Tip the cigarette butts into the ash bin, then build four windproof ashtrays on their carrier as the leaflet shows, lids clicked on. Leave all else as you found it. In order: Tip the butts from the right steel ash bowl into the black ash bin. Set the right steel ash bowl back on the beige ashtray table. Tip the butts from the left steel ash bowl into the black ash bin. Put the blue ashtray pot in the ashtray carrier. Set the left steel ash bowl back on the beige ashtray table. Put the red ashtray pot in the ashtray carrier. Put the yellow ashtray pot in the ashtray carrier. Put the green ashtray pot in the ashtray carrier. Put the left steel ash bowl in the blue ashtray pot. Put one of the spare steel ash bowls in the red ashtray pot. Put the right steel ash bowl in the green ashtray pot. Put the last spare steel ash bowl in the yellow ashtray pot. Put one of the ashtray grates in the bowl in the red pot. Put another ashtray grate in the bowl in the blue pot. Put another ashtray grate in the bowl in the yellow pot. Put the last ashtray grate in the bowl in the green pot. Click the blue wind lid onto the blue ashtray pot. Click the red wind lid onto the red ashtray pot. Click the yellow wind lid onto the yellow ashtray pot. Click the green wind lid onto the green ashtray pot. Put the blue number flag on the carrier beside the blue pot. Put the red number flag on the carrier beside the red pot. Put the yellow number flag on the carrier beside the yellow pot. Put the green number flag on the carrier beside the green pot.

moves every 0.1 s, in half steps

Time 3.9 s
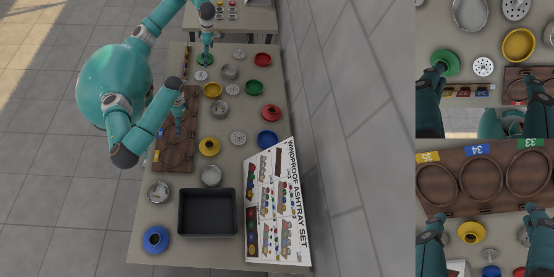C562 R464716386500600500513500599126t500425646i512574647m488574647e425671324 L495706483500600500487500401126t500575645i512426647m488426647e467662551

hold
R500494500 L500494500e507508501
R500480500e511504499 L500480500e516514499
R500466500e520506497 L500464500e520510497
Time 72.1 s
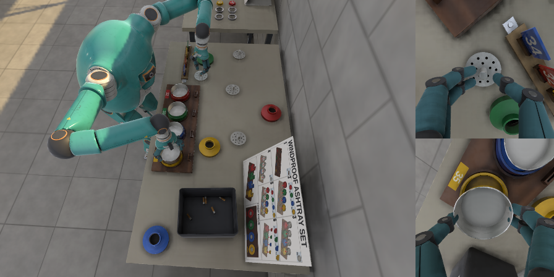C562 R452726353500600501580500560084t500447646i512548646m488547647e382657328 L484736486492599492427500568026t500521646i512479646m488478646e487680565

R491520515i500488500 L500528500t500495500i500504500m500504500
R496518505t500511500i500489500m500493500 Lt500495500i500504500m500504500
R500516500 L500500500t500495500i500504500m500504500
R500516500t500510500 Lt500495500i500504500m500504500
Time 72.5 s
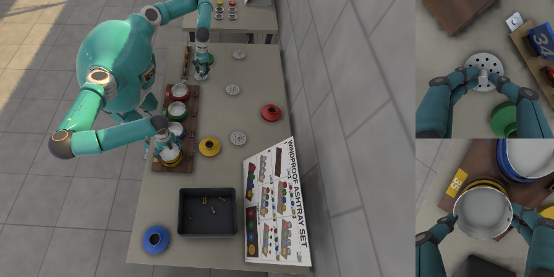C562 R450730355500600501580500559084t500446645i512548646m488547647e382658328 L484740485492599492427500568016t500516646i512483646m488483646e487682565

R500516500m500494500 Lt500495500i500504500m500504500
R500516500 Lt500495500i500504500m500504500
R500518500i500490500 Lt500495500i500504500m500504500
R500516500 Lt500500499i500504500m500499500
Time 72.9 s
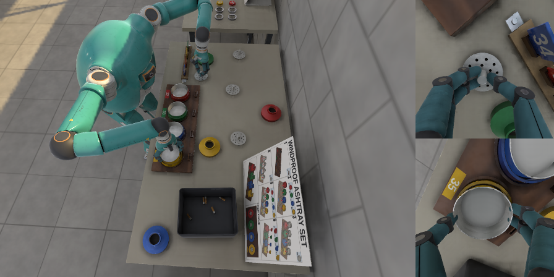C562 R450734355500600501580500560084t500446645i512547647m488547647e383659327 L484740485492599492427500568008t500511646i512487647m488486647e487682565

R500510500 Lt500497498i500501499m500502499
Lt500493497i500503498m500505498
Lt500491497i500504498m500506498
Lt500494498i500503499m500504499
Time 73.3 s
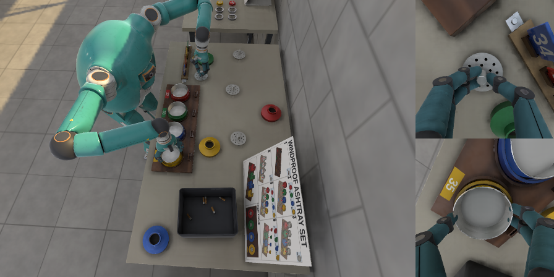C562 R451735355501600501580499560084t500446645i512547647m488547646e383659327 L484740486492599492427500568006t500510645i512487646m488486646e487682565

Rt500507500i500492500m500496500 L500496500i500504499m500505499
Rt500503500i500497500m500499500 L496476495m500505498e504482495
R500502500t500499500i500501500m500501500 L488452483
Rt500498500i500503500m500503500 L469436458t500494498
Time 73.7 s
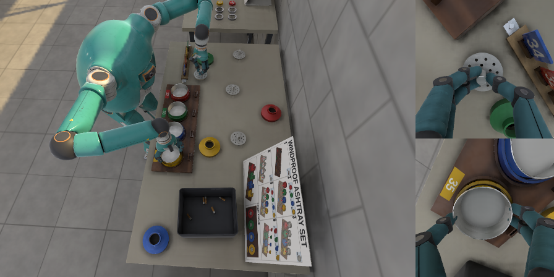C562 R451735355500600501580499559086t500444645i512548646m488547646e383659327 L483734484492599492427500568006t500510645i512487646m488487646e488679564

Rt500497500i500504500m500504500 L450432434
R498498499t500496500i500504500m500505500 L436442415
R498488499t500491500i500511500m500513500 L428454407e551484372
R500464500t500495500 L423472403499500502500
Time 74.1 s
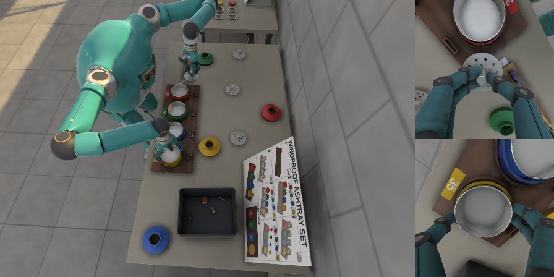C562 R450734355500600501580500560097t500440645i512554647m488553647e383659327 L469722467492599492427500569006t500510646i512487646m488486646e499676541

R509442502m500508500 L424488406
R547442514t500501500 L439500425t500494497i500505498m500506498
R585454528e589492506 L458502447t500493497i500506498
R592474531 L481502473m500507498
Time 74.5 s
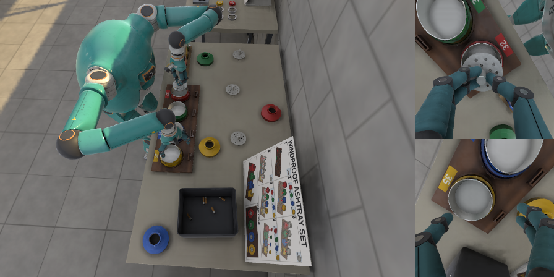C562 R460723358500600501580499559106t500438645i512560647m488561647e392657328 L456720450492599492427500568006t500510645i512487646m488486646e502676516

R576488526 L495502491
R541498516 L498500499
R514500505498498499500
hold
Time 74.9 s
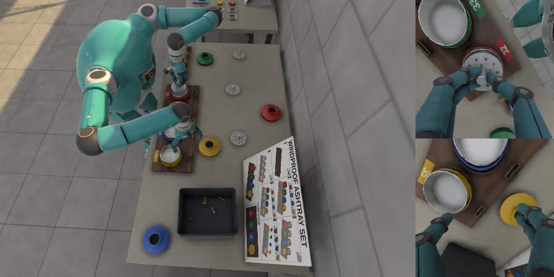C562 R471721361499600501580500560106t500438645i512561647m488561647e403657330 L455721449492599491427500568005t500510645i512487646m488487647e502676514

hold
L502510501500500497500
L502518501502500494500
R498500499 L500520500
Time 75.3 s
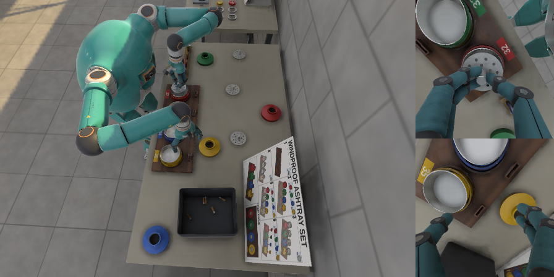C562 R471721361500600500580500560106t500438645i512561647m488561647e403657330 L455723449494599492427501568005t500510645i512487646m488487647e502677514

L500518500
L500516500
L500516500
L500522500
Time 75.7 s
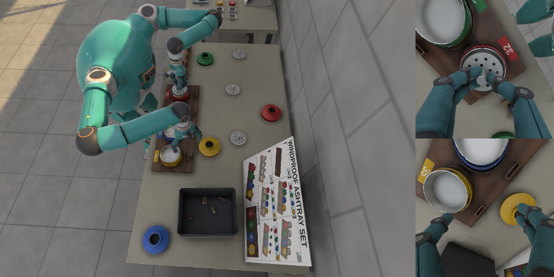C562 R470721361500600500580500560106t500438645i512561647m488561647e403657330 L455727449494600492427501568005t500510645i512487646m488487647e502679514

L499528502
L499532502
L500530500
L500518500
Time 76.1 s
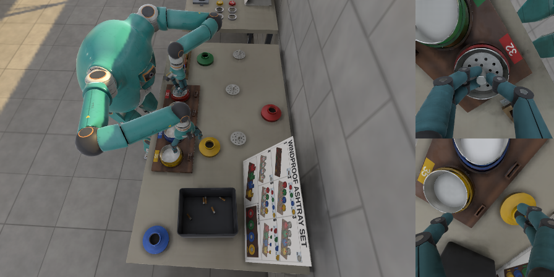C562 R470721361500600500580500560106t500438645i512561647m488561647e403657330 L455733449494600492427501569005t500510645i512487646m488487647e502684514

hold
hold
R522502507t500510500i500491500m500492500 L500500500t500497499i500503499m500503499
R549504515t500514500i500488500m500488500 Lt500501500i500501500m500501500e500492500
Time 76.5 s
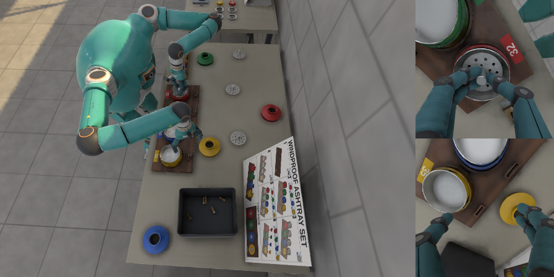C562 R472721362500600500580500560103t500439645i512559647m488560647e405657330 L455733449494600492427501569005t500510645i512488646m488487646e502684514

R577508524i500488500m500488500 Lt500502500i500498500m500498500
R598508530i500488500m500488500 L500496500t500503500i500497500m500497500
R608510533t500503500i500488500m500488500e604512545 L500474500t500503500i500496500m500496500
R613510534t500503500i500488500m500488500e598508556 L507450501t500510500i500491500m500492500
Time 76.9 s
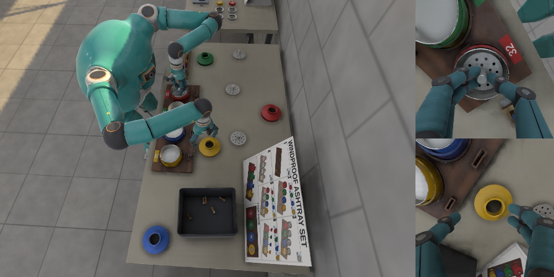C562 R492723368499600501580500560076t500451645i512544647m488545647e424660338 L455731449494600492427501568011t500513646i512485646m488484647e502682514

R614510535t500506500i500488500m500488500 L538446504501500498500t500511500i500491500m500491500
R614510535t500509500i500488500m500488500 L573458511t500504500i500498500m500499500
R613510534t500509500i500488500m500488500 L603480514504500498500t500506500i500495500m500496500
R607510532t500512500i500495500m500495500 L622500516505500496500i500497500
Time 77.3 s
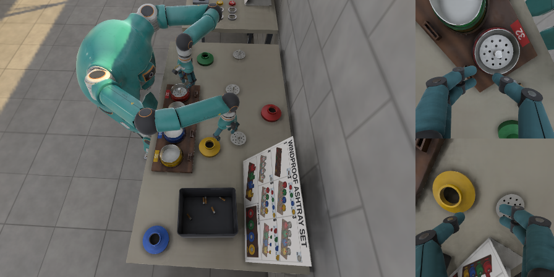C562 R517726375499600501580500560054t500459645i512530647m488531647e446664355 L470722451495600494427501569026t500521646i512479646m488479647e502676522

R583508526t500512500i500495500m500495500 L631510518505500496500t500505500
R557504518t500512500m500497500 L629512519504500495500
R531502509t500501500i500496500m500496500 L629510519504500495500
Rt500502500i500499500m500498500 L631510518504500495500
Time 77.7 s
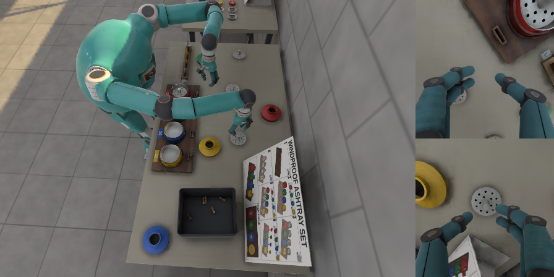C562 R531727380499600501580500560037t500471645i512525647m488526647e457668370 L498724455497600497427500569034t500526646i512475646m488475647e501678531

Rt500502500i500499500m500498500 L629512516504500495500
R500500497498502499500t500507499i500497499m500497499 L620512515504500495500
Rt500501500i500500499m500499500 L599508513504500495500
Rt500501500i500501500m500501500 L571504509504500495500
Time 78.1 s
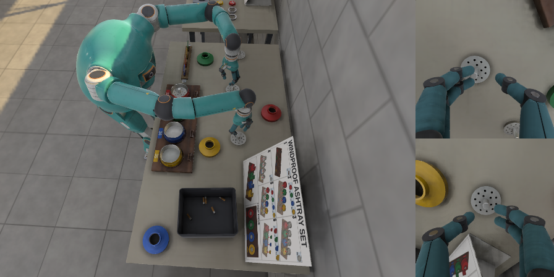C562 R531727380500600500580500560031t500475645i512523646m488523646e457668370 L524726459498600499427499568034t500526646i512475646m488475647e502678530

L536502503
L508502499
hold
L500500500
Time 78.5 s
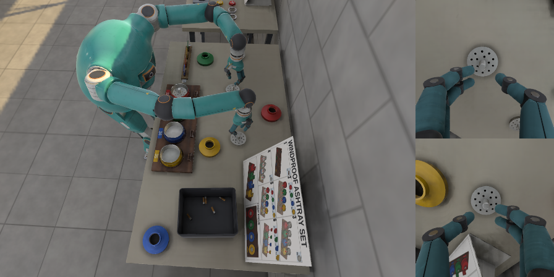C562 R531727380500600500580500560033t500474645i512525646m488525646e457668370 L529727459500600500427500568034t500526646i512475646m488475647e502678528

hold
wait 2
R500518500 L501528496t500495500i500504500m500504500
R503538500t500503500i500496500m500496500 L501554493t500494500i500505500m500505500
R503548500t500504500m500495500 L501560496t500494500m500505500
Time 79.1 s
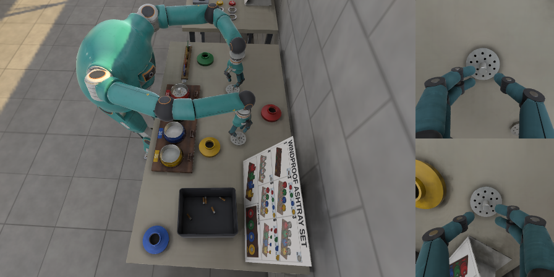C562 R531731380500600500580500560032t500475645i512524646m488524646e457670370 L529733458500600501427500568028t500523646i512478646m488478647e502681528

R500544500i500495500 L501546498t500494500i500505500m500505500
R500540500t500504500i500495500m500495500e503516500 L498528499t500494500i500505500m500505500
R500532500t500504500i500495500m500495500e502510501 Lt500494500i500505500m500505500e502498501
R500518500t500504500i500495500m500495500 Lt500494500i500505500m500505500
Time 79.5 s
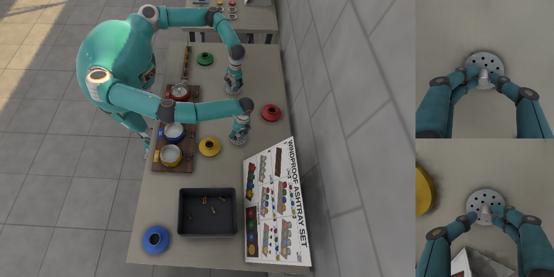C562 R531740380500600500580500560021t500480645i512518646m488518647e457674370 L529739458500600501427500568015t500516646i512483647m488483647e502684528

Rt500504500i500495500m500495500 Lt500494500i500505500m500505500
Rt500504500i500495500m500495500 Lt500494500i500505500m500505500
Rt500504500i500495500m500495500 Lt500499500i500505500m500505500
Rt500504500i500495500m500495500 Lt500497498i500502499m500502499
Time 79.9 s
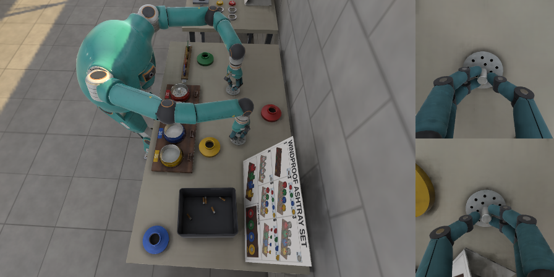C562 R531740380500600500580500560011t500484645i512513647m488513647e457674370 L529739458500600500427500568007t500512647i512487647m488487647e502683528

Rt500504500i500495500m500495500 Lt500494497i500503498m500504498
Rt500499500i500499500m500495500 Lt500489495i500505497m500506497
Rt500502499i500498499m500498499 Lt500490496
R497496500t500505498i500496498m500496498 L498496499i500506498
